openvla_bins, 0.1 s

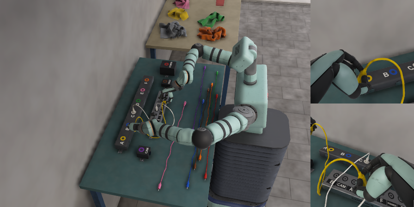R 56 -1 1798, -14 95 26, -94 -22 28, 2, tips 15 28 90, 15 49 92, 5 37 53. L -112 133 1669, -2 19 98, 100 8 0, 2, tips 15 -28 89, 16 -48 91, 5 -38 52. Base. Camera 2275, -5 -72 -69

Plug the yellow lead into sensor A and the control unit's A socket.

115 130 129 116 124 131 0 128 128 128 128 128 128 128 128 128 116 124 132 141 127 123 0 128 128 128 128 128 128 128 128 128 128 128 128
